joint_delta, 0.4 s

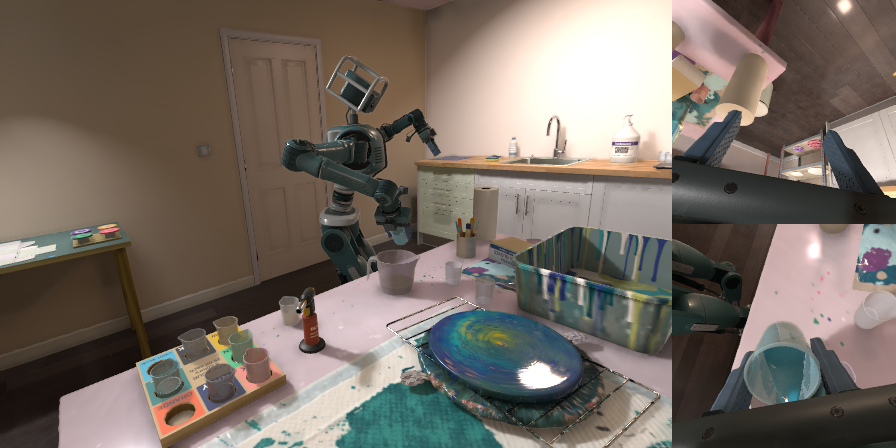R joints 83 124 -107 117 -57 65 -94, 206 -430 181, 19 57 -80, 94 -33 -1, 55. L joints 109 73 -83 132 89 -83 46, 408 246 389, 49 -13 -86, 26 97 0, 87. Torso joints 426. Base. Camera 186 -1567 539, -16 95 -26, 99 15 -7

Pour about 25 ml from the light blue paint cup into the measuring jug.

R383471638648208497806493 L501499501499502499500500 T499 B500500500
